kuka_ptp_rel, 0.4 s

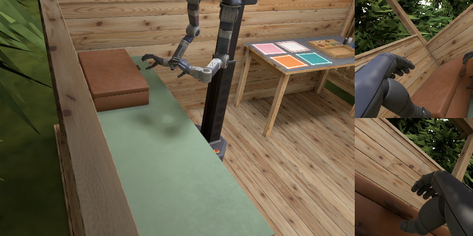R joints -49 -16 28 48 30 72 -10, 423 -246 149, 92 -8 -38, 38 -3 93, 62, tips 15 9 125, 21 86 126, 4 86 126, -13 84 122, -28 89 109. L joints 50 7 -12 83 88 -103 -91, 410 194 315, 32 -70 -64, -27 58 -77, 88, tips 15 4 124, 21 -99 126, 4 -98 126, -12 -99 122, -27 -94 107. Torso joints 822. Base. Camera 1278 1702 1165, -43 -70 -58, -88 47 9

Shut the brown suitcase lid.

R: PTP_REL {A1 9.16, A2 -15.63, A3 -10.50, A4 31.69, A5 12.69, A6 -21.76, A7 -14.50}
R: GRIP(96.0)
R: SET_thumb({thumb_x 0.0, thumb_y -11.2, thumb_z -1.8})
R: SET_index({index_x 0.0, index_y 11.1, index_z -0.8})
R: SET_middle({middle_x 0.0, middle_y 13.0, middle_z 0.2})
R: SET_ring({ring_x -0.1, ring_y 15.1, ring_z -0.6})
R: SET_little({little_x -0.3, little_y 6.6, little_z -3.8})
L: PTP_REL {A1 -0.09, A2 0.20, A3 -0.05, A4 -0.03, A5 0.07, A6 0.13, A7 0.23}
L: GRIP(96.0)
L: SET_thumb({thumb_x 0.0, thumb_y 1.5, thumb_z 0.1})
L: SET_index({index_x 0.1, index_y -2.0, index_z -0.7})
L: SET_middle({middle_x 0.0, middle_y -1.5, middle_z 0.1})
L: SET_ring({ring_x -0.1, ring_y -3.9, ring_z 0.3})
L: SET_little({little_x -0.4, little_y -1.9, little_z -1.4})
SET_torso({t1 -1.3})
